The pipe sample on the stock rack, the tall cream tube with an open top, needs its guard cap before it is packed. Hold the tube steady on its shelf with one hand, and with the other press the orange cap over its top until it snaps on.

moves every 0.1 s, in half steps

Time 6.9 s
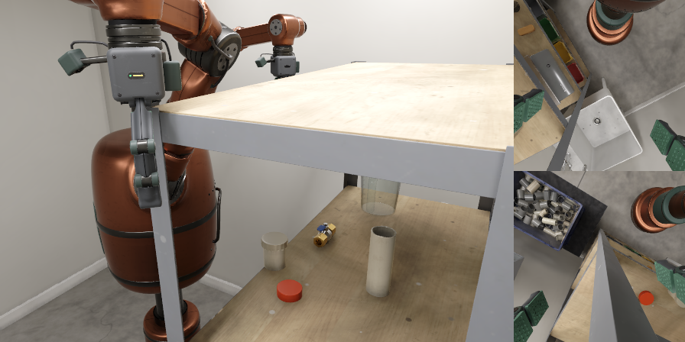C519 R463545373500600500477500597138e476501458 L521558563500600500477500597138e462510625

R498500498 L498498498
R488498497 L500500496502502496500
R476494494 L505502492509506491460
R450492492 L507502484513510483460
R427492489 L508500475520514477460
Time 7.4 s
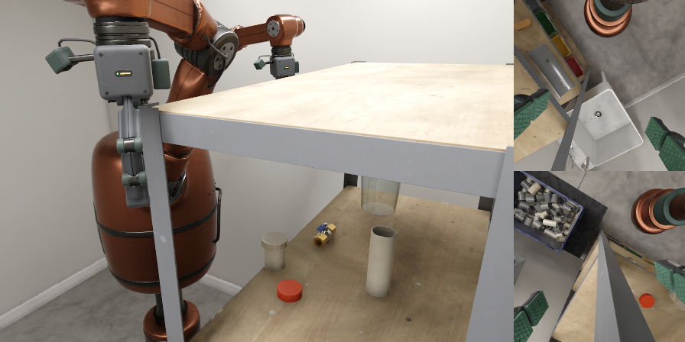C519 R459544372500600500477500597138e474501457 L522558561506600505481497598123e461509623

R408498497500500496500 L511498465524518472460
R405502513499500490500 L515498459529520466460
R423508533497500480500e464480521 L519498455531524462466
R451508545494500471460e473480534 L526498452531528460500e469470432
R474506548492502467460e483484539 L530496448533530458500
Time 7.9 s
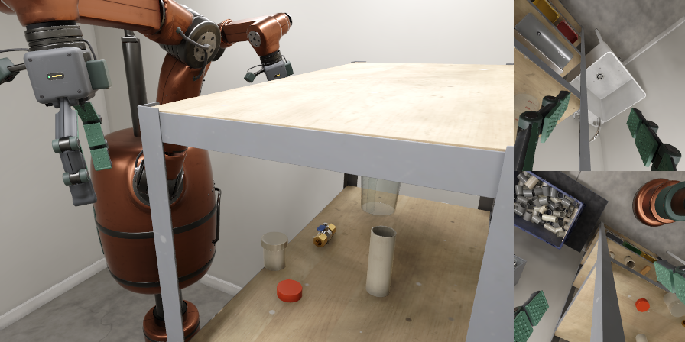C519 R442546376513599498477505597136e466497459 L526558551533592522494479598078e457503611

R489500545489504463460e489486539 L534494442533532458500
R495496540484504465460e493486546 L537492432531534458500
R497490540480506466460 L542492425527536458500
R499486542476504470460 L548492417523538458500
R502480550472502472460e496488582 L554494414517540459500
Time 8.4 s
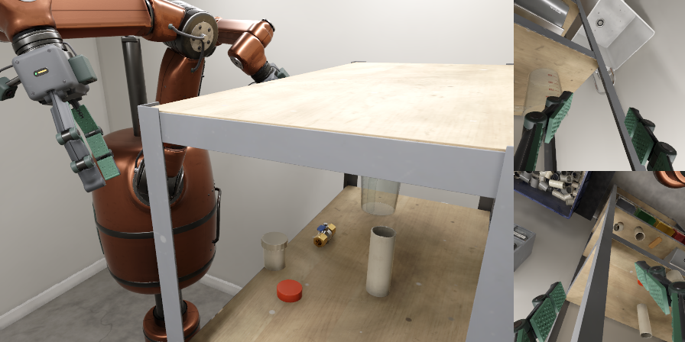C519 R442544385537591484484523596094e463494470 L535557536565571527508458590076e452499596

R506474553464496473465e510496581 L557492410513540463500e515510461
R512472553458490473500e510500589 L557492410508538469500e524516470
R517472547456486475500 L552494418504534474500
R517474541459484479500e488500581 L545498429500530478500
R512478531465486483500e496502556 L532496446497524482500
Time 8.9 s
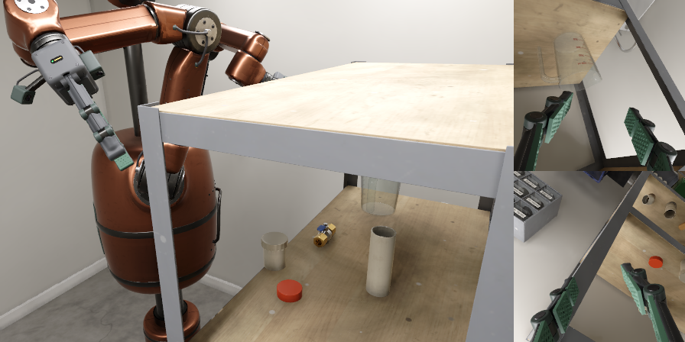C519 R445539395555574462484554583064e463493489 L546556518583555512521450584076e455502588

R504484524475488488500e508504531 L521498459497518488500
R503490514482492493500e509504513 L514498475497512492500
hold
hold
hold
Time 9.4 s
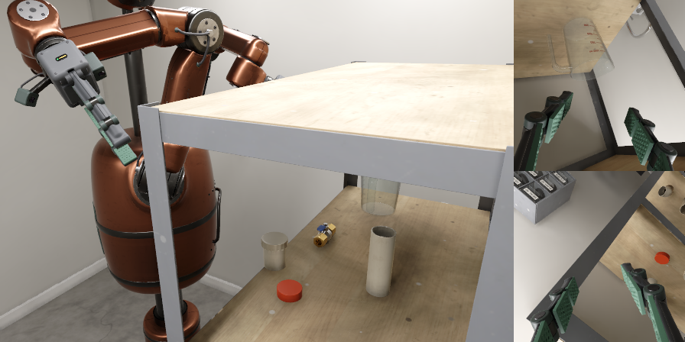C519 R445537397560568457483563576064e464494493 L548556514586551505524450583076e456502587

L498498502
hold
hold
hold
R502506500e502508496 L502508500e510512505
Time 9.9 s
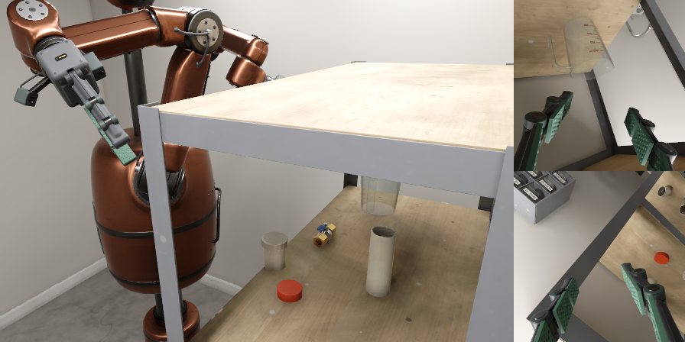C519 R445537397560568458483563576064e464494493 L548555514586551505524450583076e456502588

R500518500e506520494 L500518502e519528511
R500532502e509534493 L500532502e527546514
R500544502e509544493 L500544502e527558514
R500556502e509550493 L502556502e527564512
R500562500e509552493 L500562500e523566510
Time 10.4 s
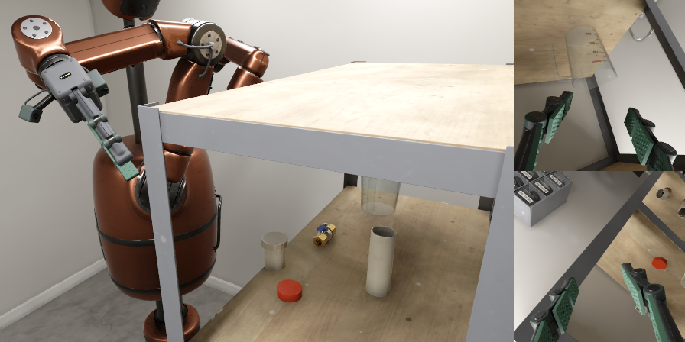C519 R445545398560568458483563576064e466500492 L548564514586551505524451583076e461511590

R500560500e507552492 L498558500e520564507
R498554500e504552494 L498554500e514560505
R498550500e504552494 L500550502e512560505
R500548502e504554496 L500550502e512560505
R500550502e504554496 L500550500e512560505
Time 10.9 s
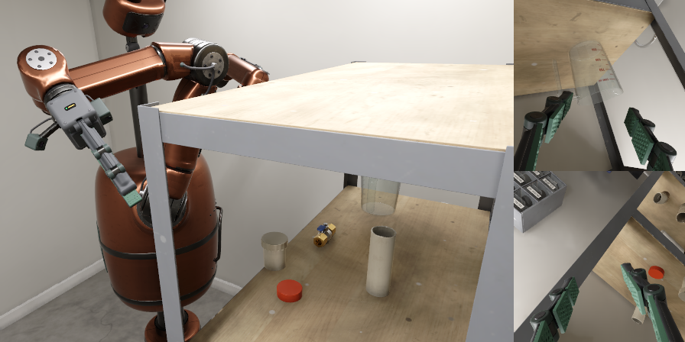C519 R445557397560568458483563576064e467512491 L548576514586551505524450583076e464524592

R502552502e504554496 L500552500e512560505
R500554500e504554496 L500554500e512560505
R500554500e504554496 L500554500e512560505
R500552500e504554496 L500554500e512560505
R500550502e504554496 L500552502e512560505
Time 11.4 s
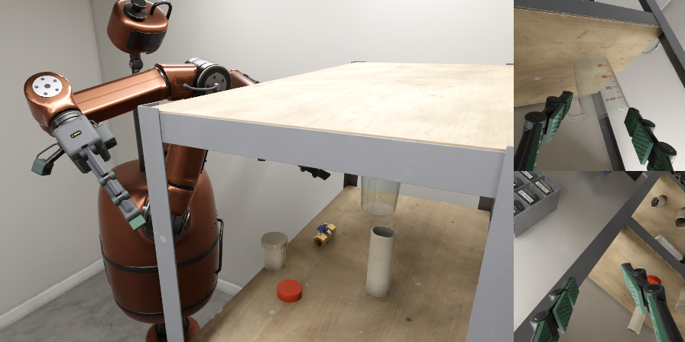C519 R445569397560568458483563576064e468523490 L548587514586551505524450583076e467537592

R500552502e504554496 L500552502e512560505
R500552502e504554496 L500552502e512560505
R498552500e502552496 L500552500e514560505
R498550500e502552494 L500552500e514560505
R498548500e502552494 L500548500e514560505
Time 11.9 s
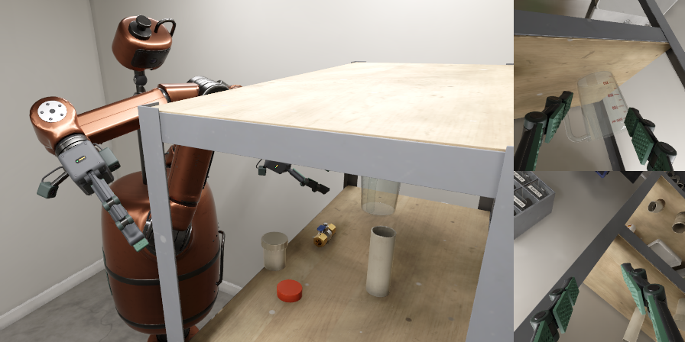C519 R445580398560568458483563576064e469535489 L548599514586551505524450583076e470550594

R500540500e504552496 L498540500e512558505
R500528500e502540496 L498526502e512546505
Re502522496 Le508528505
R498504502
hold
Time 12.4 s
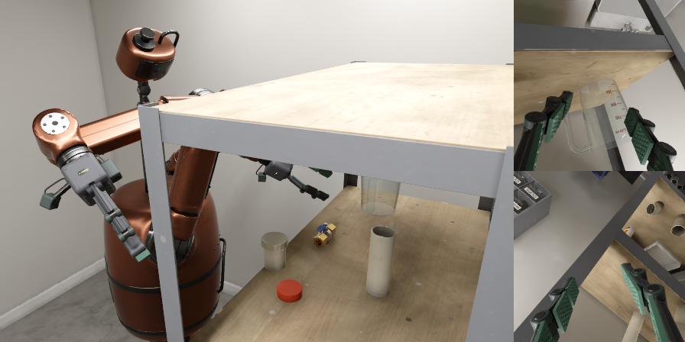C519 R445584397560568458483563576064e469542488 L548603514586551505524450583076e472559595

hold
hold
hold
R504498504496494500500 L498504498491502507500
R508496507490490497500 L494506494479502515500
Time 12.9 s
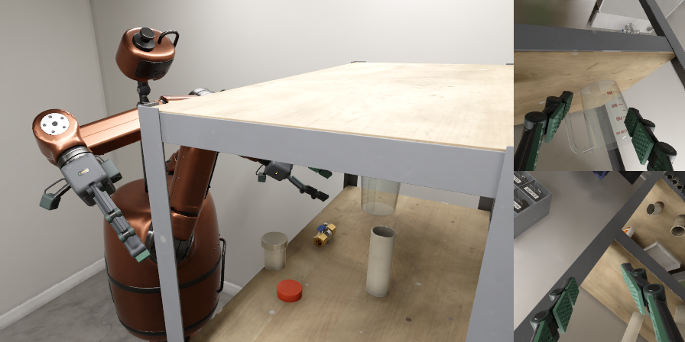C519 R445584398561568458482563575064e469542488 L548603514585552504525453584076e472559595

R515494511484482497500 L491508491464504523500
R521492516478478494500 L487508489454504531500
R527488520472472496500 L483508487443506540500
R530486522466468494500 L479504480435506545500
R532486522464468495500 L478502476428504549500
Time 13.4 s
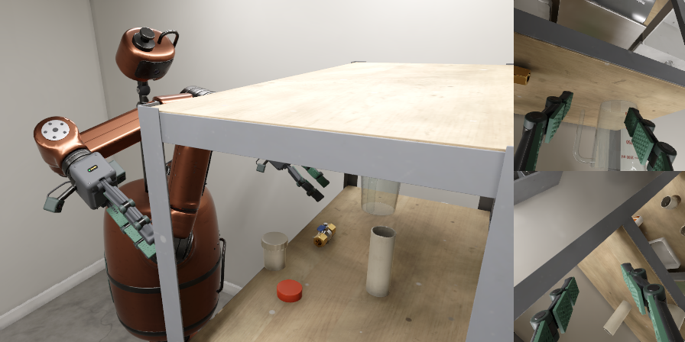C519 R451582401571557458472577558064e464541495 L544605510569569478535495594076e479566608

R532488522462468495500 L478500474428502553500
R533488518462470499500 L478498470428500555500
R535488515462470501500e488502521 L478496468430498555500
R537490511464472503500e510504505 L479494464432496555500
R538490507464474503500e514504501 L481492463434496557500
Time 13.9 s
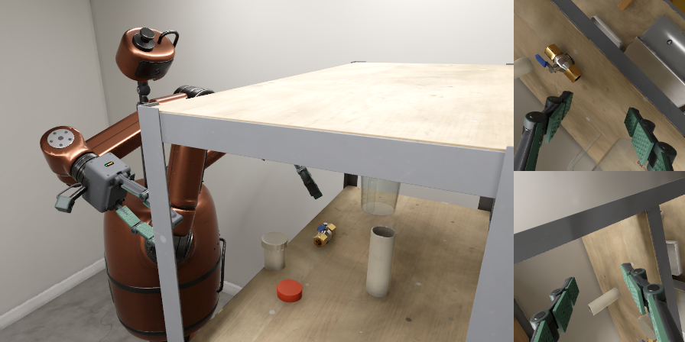C519 R458580405579546461462588527064e459541501 L539604504541570442523554581076e489582621

R538492505464474505500 L483488459434494559500
R538492503462474505500 L485486459435492561500
R536492505461474507500 L485482457439490564500
R538494503461476507500e506502502 L487480457441490566500
R540496503459476507500e525504492 L491478453443490568500
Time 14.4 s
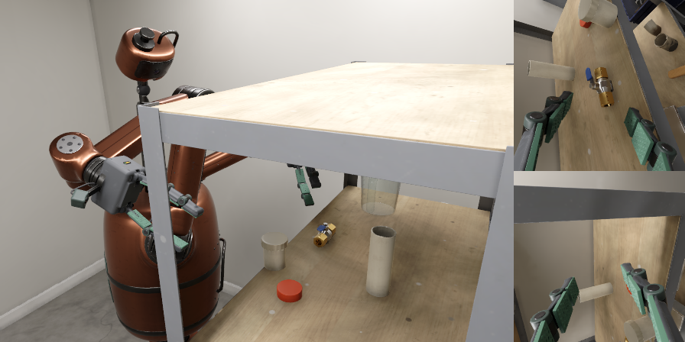C519 R466578405584540464455589493064e459541503 L536600495517551416484586548076e498601625

R542496501459474507500e523504490 L495478452445490568500
R542494503457472509500 L500478448449490570500
R540494503457472509500 L498476448451488571500e524574478
R538492505453470509500 L500474444453488573500e520564473
R542494505451468509500 L506474440456486575500e516552469
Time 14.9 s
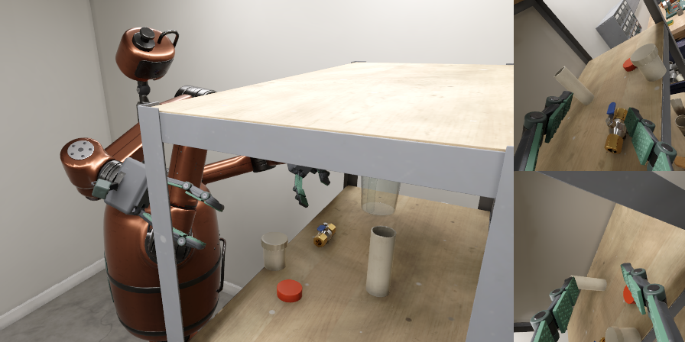C519 R475577406589535470455578456064e460541503 L536595484505522403437576514076e504617622

R546496507447466510500e502500494 L515480433460484577500e515548457
R550498508443464510500e521502485 L521484425462482577500e514534451
R552500508437462509500e519496483 L526488418466478576500e510512447
R553504510433458509500e499496488 L530494412473476574500
R551508512429456509500 L531496406479472569500
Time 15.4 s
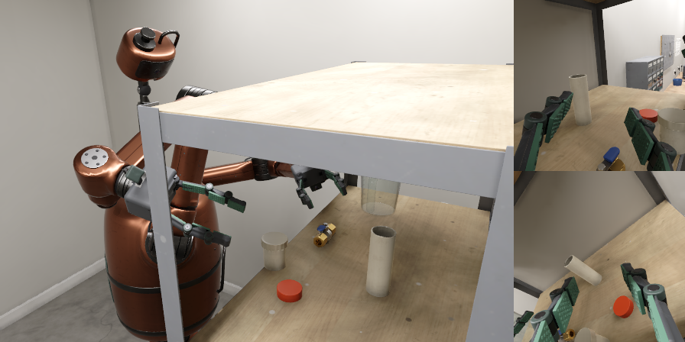C519 R487577407593531481468545417064e462541500 L542592467513503401405529489076e506623611

R549512514427456509500 L531500402488470561500
R551522518427454509500e503496482 L531506400496468552500
R556534524431452509500e526502472 L531514398507466545500
R564562531443448514500 L531526398519460535500
R568590533459446517500 L529534402528458526500
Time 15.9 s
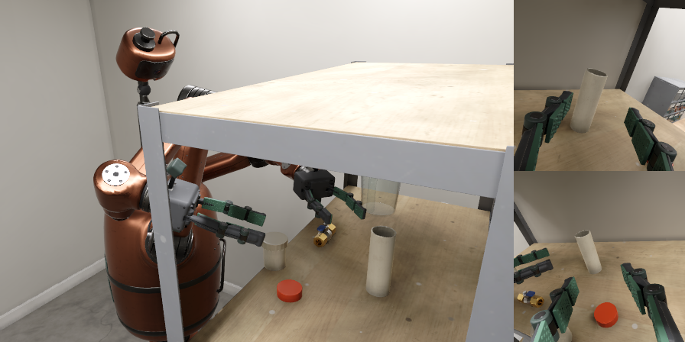C519 R499585412594534499500497400064e463541496 L549595445533513407406495466076e501600593

R554604524482454521500 L522532419533460514500
R533604510501466520500 L516526441532464506500
R516586499511480517500 L511518465526472502500
R506566496513488513500 L507510482520478499500
R500536496 L504504494
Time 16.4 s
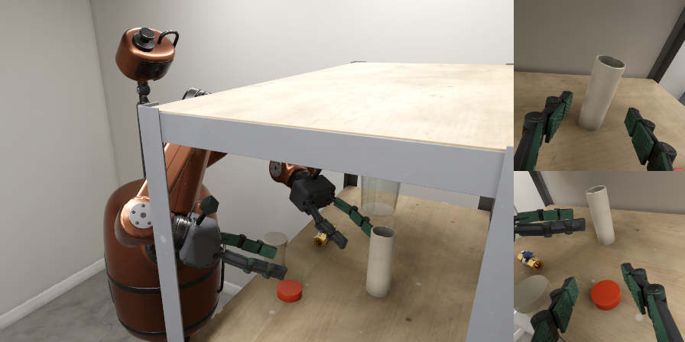C519 R505604413588544519521499402064e467541483 L552601434551531420416498446076e481576568

R498514500504498504500
R498502502
hold
hold
R508514503 L507506486
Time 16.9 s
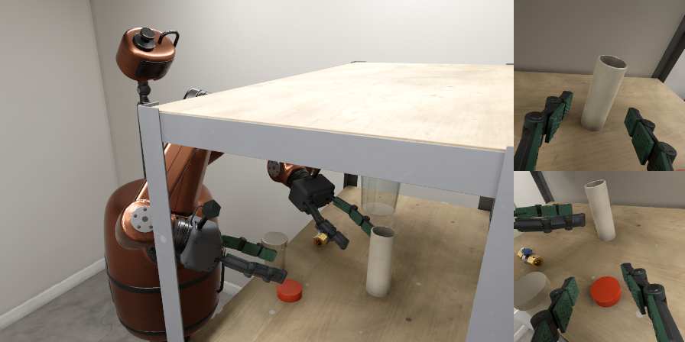C519 R505605413587545519522500402064e467541481 L552600434552532421417499445076e478574565

R514530503 L516512469500500498500
R526552506 L528522450
R532562506 L538526441500500498500
R531560508 L536526442
R524548506 L532520450
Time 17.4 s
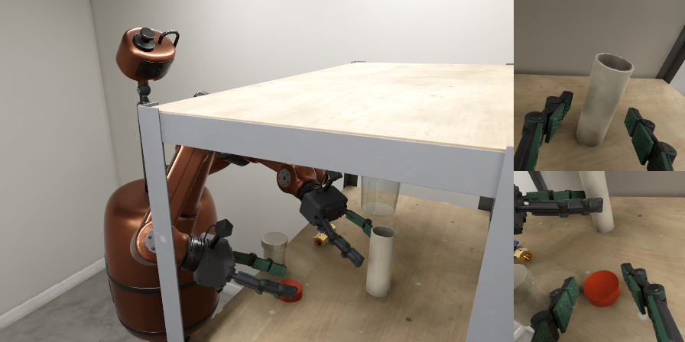C519 R511616414587545520522500402064e471543479 L558605423552532421416500445076e481586554

R514530507 L520512467
R508518505 L514506479
R504508504 L507502490
hold
hold
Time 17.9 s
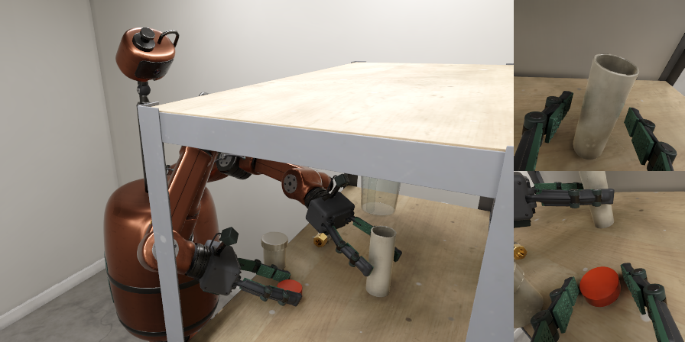C519 R512619415587545519522500402064e473544477 L561607419552532421416500445076e482595547

hold
hold
R500500500500500502460 L498500502502500500460
R500500500500500502460 L500500500502500500460
R500500500500500500460 L500500500500500500460
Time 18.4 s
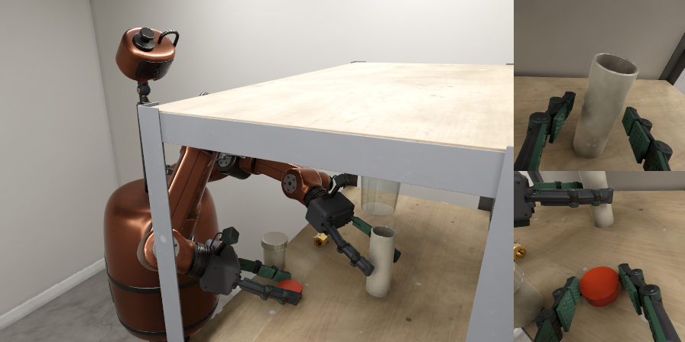C519 R513619415587546519522500402054e473544477 L561607419552533421417501445066e481595547

R498498502500500500460 L500498500500500500460
R498498502500500500490 L498498502500500500460
R498498502500500500490 L498498502500500500460
R500500502500500500490 L498498502500500500490
L500498502500500500490
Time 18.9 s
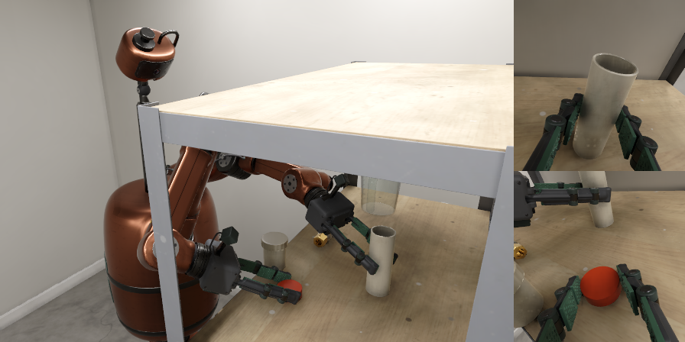C519 R512619415587546519522500402052e473544477 L561607419552532421417501445046e481595547

L500498502500500500490
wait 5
R498498502
hold
hold
hold
R502482506
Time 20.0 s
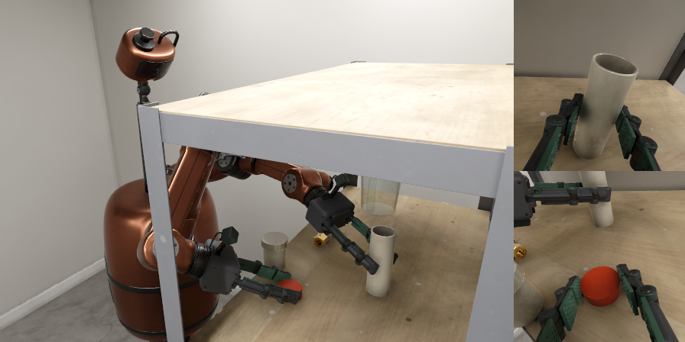C519 R512619415587546519522500402052e473544478 L561607419552532421417501445046e481595547

R503466508 L500498502
R509440513
R515424515
R529408514
R543398511500502498500
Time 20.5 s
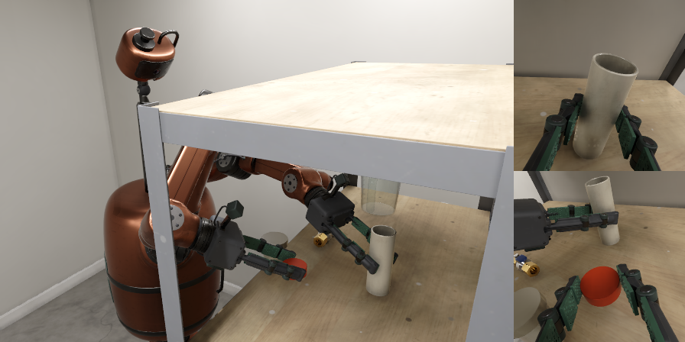C519 R516605417586547519522500402052e473543486 L561607420552532421417501445046e481595547

R558398506
R568402503500504498500
R580410502
R588418498500504498500
R598432497e529516516
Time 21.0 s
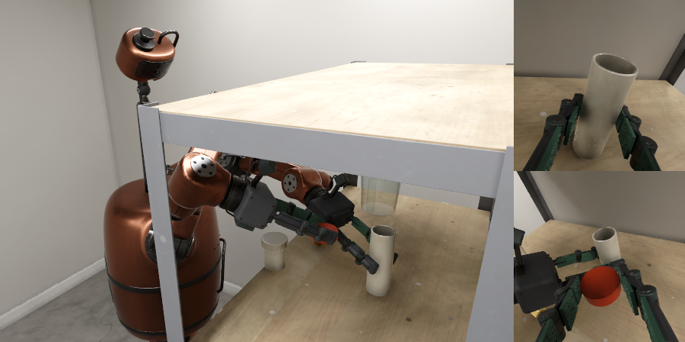C519 R532585417587547518520501402052e477546495 L561607420552532421417501445046e481595547

R604446498498504496500e533518510
R608464500498504496500e537520509
R604480502
R590498504500504498500
R572510505
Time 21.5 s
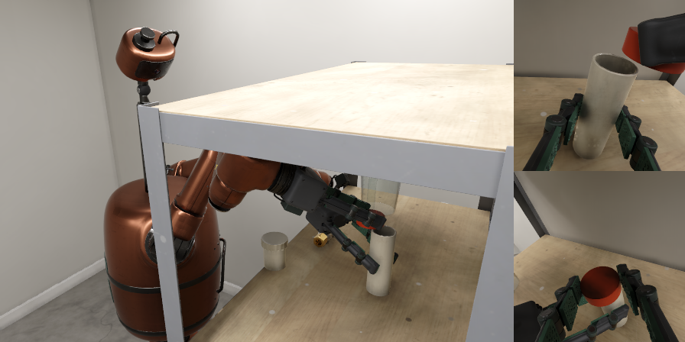C519 R554580417587546516518500402052e485550496 L561607420552532421417501445046e481595547

R550516506
R530514504
R514508503
hold
hold
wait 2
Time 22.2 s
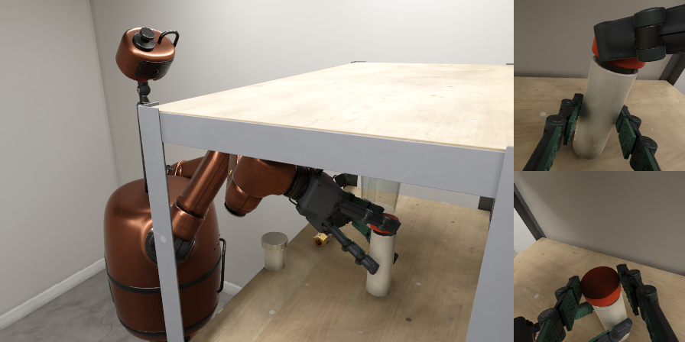C519 R559582418588546515517500401052e489552497 L561607419552532421417501445046e481595547

R498502500
R498506500
R498510500
R500512500
R500512502
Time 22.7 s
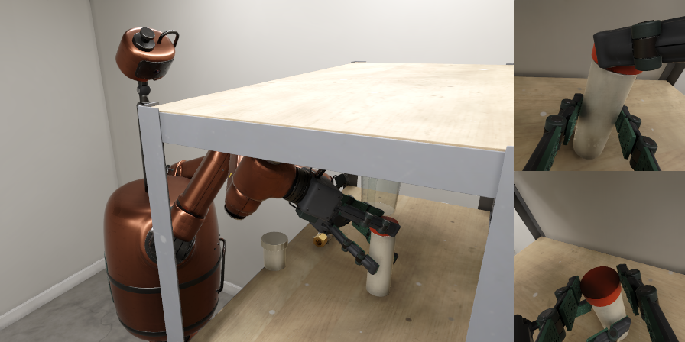C519 R559584418588546515517500401052e489553497 L561607419552532421417501445046e481595547

R500514502
R498514502
R498514502
R498512502
R498512502
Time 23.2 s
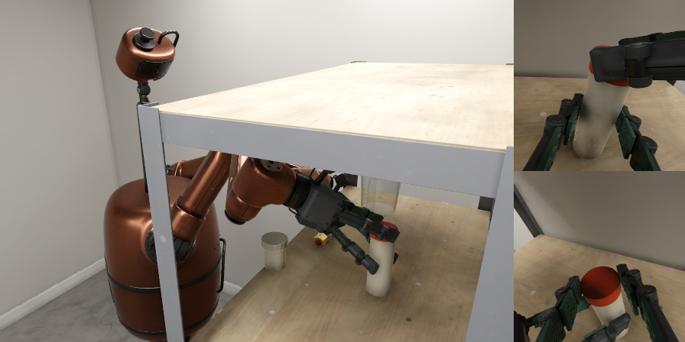C519 R559587418588546515517500401052e490553497 L561607419552532421417501445046e481595547

R500512502
R500514502
R498514502
R498518500
R500522500
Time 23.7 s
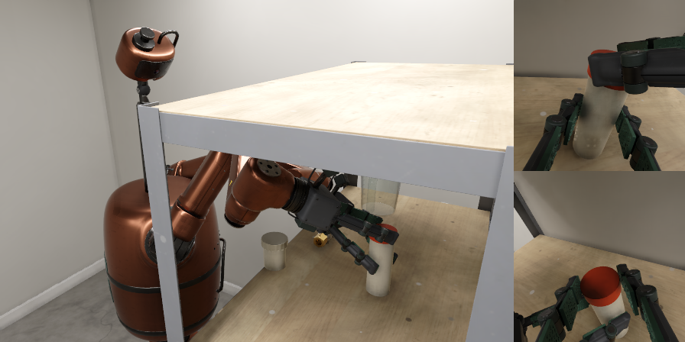C519 R559588418588544515517500401052e491554497 L561607420552532421417501445046e481595547

R500524500
hold
R500500500500500502500 L500500500500500500500
R502500500500500504500
hold
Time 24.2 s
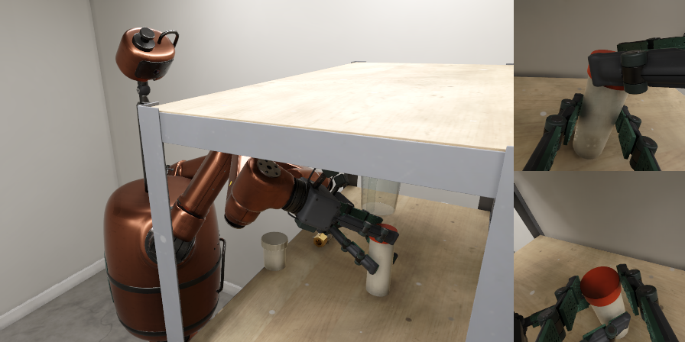C519 R559588418588544515517500401052e491554497 L561607420552532421417501445046e481595547

hold
hold
hold
R498500500500500504500 L500500500
hold
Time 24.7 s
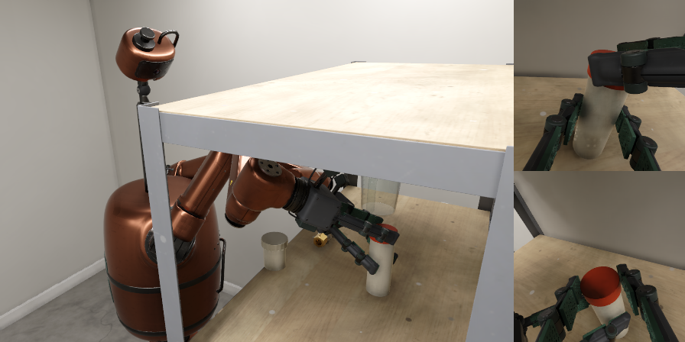C519 R559588418588545515517500401052e491554497 L561607419552532421417501445046e481595547

R498498500
hold
hold
R498498502500500500518 L500500500500500500524
hold
hold
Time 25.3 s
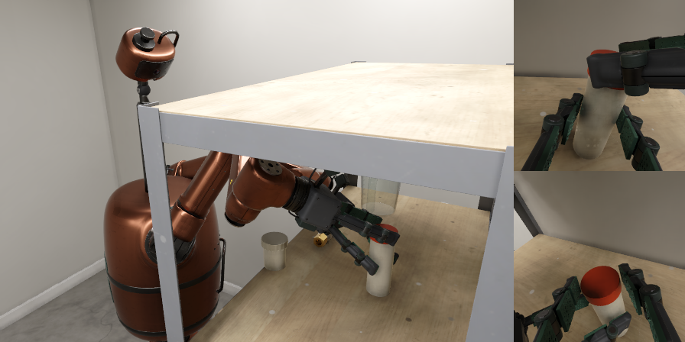C519 R559588418588546515517500401062e491554497 L561607419552532421417501445053e481595547

hold
hold
hold
R490500499 L493498512
R470500496 L482498529
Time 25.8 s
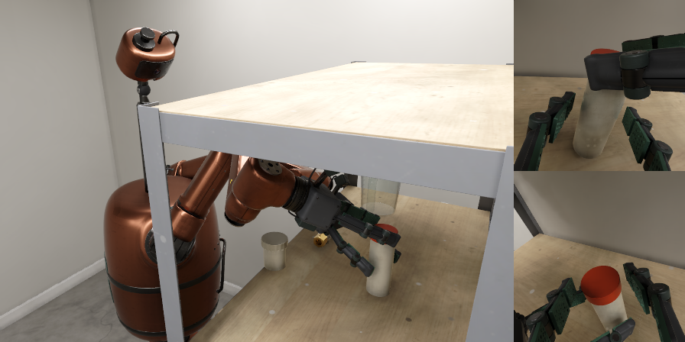C519 R558588417588546515517500401070e491554497 L560607420552532421417501445070e481595547

R444498492 L468492552
R422498490 L455484573
R411496488 L446478584
R409498485 L444474586
R421498486 L450478579
